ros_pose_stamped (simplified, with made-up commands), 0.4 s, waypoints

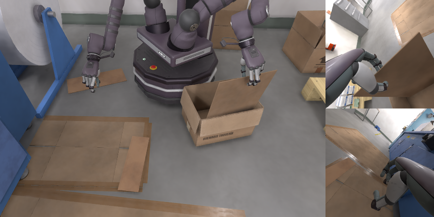R 637 183 343, 18 18 -97, 55 80 25, 27, tips 15 12 122, 15 72 122, 6 35 80, -9 32 71, -22 32 63. L 72 648 480, -22 3 -98, -29 -96 3, 37, tips 15 -16 139, 23 -68 140, 6 -68 141, -9 -32 70, -22 -31 63. Camera 822 1099 1081, -39 -59 -71, -84 55 0
right_pose: {position: {x: 0.6369, y: 0.1833, z: 0.3431}, orientation: {x: 0.299, y: 0.946, z: 0.113, w: 0.059}}
right_gripper: {position: 0.0268}
right_thumb: {thumb_x: 0.0154, thumb_y: 0.0118, thumb_z: 0.1216}
right_index: {index_x: 0.0153, index_y: 0.0722, index_z: 0.1225}
right_middle: {middle_x: 0.0062, middle_y: 0.0350, middle_z: 0.0803}
right_ring: {ring_x: -0.0090, ring_y: 0.0321, ring_z: 0.0706}
right_little: {little_x: -0.0223, little_y: 0.0316, little_z: 0.0630}
left_pose: {position: {x: 0.0722, y: 0.6482, z: 0.4805}, orientation: {x: -0.983, y: 0.147, z: 0.112, w: 0.000}}
left_gripper: {position: 0.0367}
left_thumb: {thumb_x: 0.0153, thumb_y: -0.0162, thumb_z: 0.1395}
left_index: {index_x: 0.0235, index_y: -0.0678, index_z: 0.1404}
left_middle: {middle_x: 0.0061, middle_y: -0.0680, middle_z: 0.1407}
left_ring: {ring_x: -0.0088, ring_y: -0.0322, ring_z: 0.0699}
left_little: {little_x: -0.0221, little_y: -0.0312, little_z: 0.0628}

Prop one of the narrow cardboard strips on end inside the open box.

right_pose: {position: {x: 0.6369, y: 0.1832, z: 0.3432}, orientation: {x: 0.299, y: 0.946, z: 0.113, w: 0.058}}
right_gripper: {position: 0.0254}
right_thumb: {thumb_x: 0.0154, thumb_y: 0.0118, thumb_z: 0.1215}
right_index: {index_x: 0.0151, index_y: 0.0715, index_z: 0.1223}
right_middle: {middle_x: 0.0062, middle_y: 0.0350, middle_z: 0.0804}
right_ring: {ring_x: -0.0090, ring_y: 0.0323, ring_z: 0.0701}
right_little: {little_x: -0.0222, little_y: 0.0318, little_z: 0.0625}
left_pose: {position: {x: 0.0830, y: 0.6479, z: 0.5702}, orientation: {x: -0.983, y: 0.147, z: 0.111, w: 0.001}}
left_gripper: {position: 0.0373}
left_thumb: {thumb_x: 0.0154, thumb_y: -0.0163, thumb_z: 0.1395}
left_index: {index_x: 0.0243, index_y: -0.0681, index_z: 0.1402}
left_middle: {middle_x: 0.0068, middle_y: -0.0686, middle_z: 0.1407}
left_ring: {ring_x: -0.0089, ring_y: -0.0321, ring_z: 0.0695}
